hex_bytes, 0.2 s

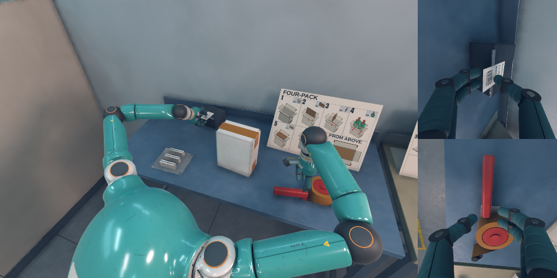R 325 679 520, 9 100 2, 10 -3 100, 35, tips 0 -27 146, 12 26 147, -12 25 147. L -65 695 1017, 45 62 65, 36 -79 50, 22, tips 0 20 146, 12 -19 147, -12 -19 147. Base. Camera 1624, -4 64 76, 100 5 0

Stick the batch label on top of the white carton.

8017FF7ED800800800B7A800800800800800800800800800800800800800800800D6F8007E48008008278008008207FB800800800
